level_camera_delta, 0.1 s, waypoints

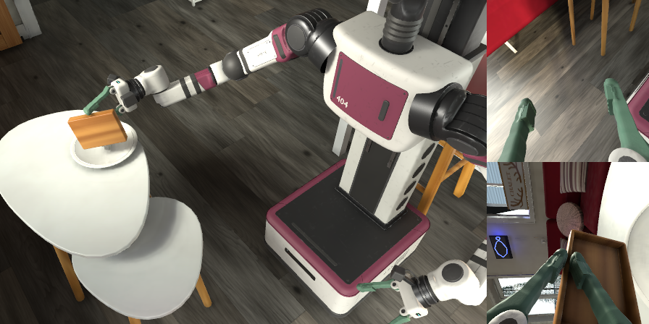R -410 769 846, -76 8 -65, 21 97 -13, 5. L 301 964 382, -77 63 -8, -6 5 100, 100. Camera 1392, 0 75 66, 100 -1 0

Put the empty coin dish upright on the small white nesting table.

R534500426538482519495 L500500500
